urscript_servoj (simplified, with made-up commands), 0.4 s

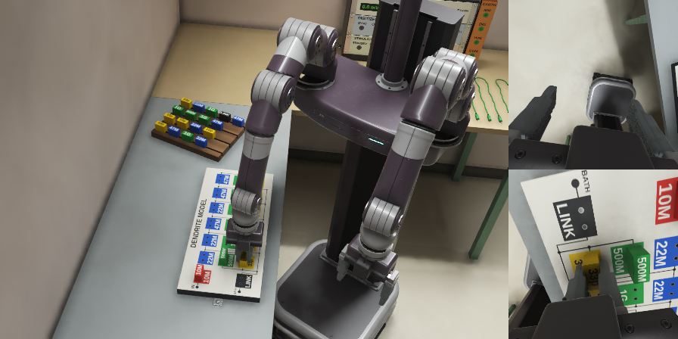R joints -11 60 39 61 0 20 -19, 463 -108 46, -1 0 -100, 52 -86 0, 18. L joints 7 40 16 87 0 37 -7, 502 242 254, 0 0 -100, 0 -100 0, 94. Torso joints 831. Base. Camera 1270 464 1270, -61 -42 -67, -60 80 4
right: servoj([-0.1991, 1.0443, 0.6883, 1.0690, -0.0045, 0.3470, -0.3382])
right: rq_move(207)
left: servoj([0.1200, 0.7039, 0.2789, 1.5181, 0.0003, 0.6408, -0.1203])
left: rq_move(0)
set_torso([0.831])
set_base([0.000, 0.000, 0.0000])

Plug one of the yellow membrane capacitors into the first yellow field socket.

right: servoj([-0.1999, 1.0448, 0.6896, 1.0691, -0.0016, 0.3424, -0.3401])
right: rq_move(149)
left: servoj([0.1202, 0.7021, 0.2799, 1.5206, 0.0005, 0.6387, -0.1206])
set_base([0.000, 0.000, 0.0001])
